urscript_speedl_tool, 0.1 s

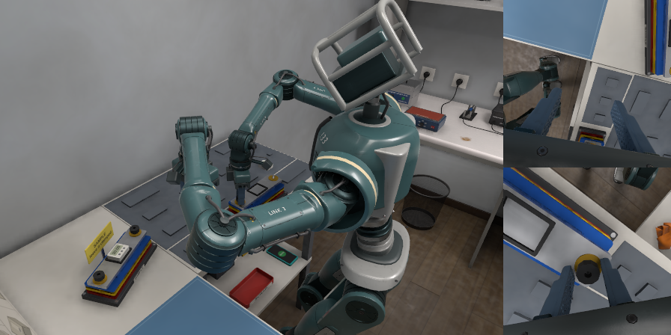R -25 766 1024, -1 100 0, 15 1 -99, 34. L -125 599 766, 0 100 0, -79 0 61, 63. Base. Camera 849, 1 54 84, 100 -2 0

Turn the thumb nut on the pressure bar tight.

speedl(in_tool([0.000, 0.000, 0.000, -0.01, -0.01, -1.49]), a=5) # right
rq_move(176) # right
speedl(in_tool([0.000, 0.000, 0.000, 0.00, 0.00, 0.00]), a=5) # left
rq_move(108) # left
set_base([0.000, 0.000, 0.00])
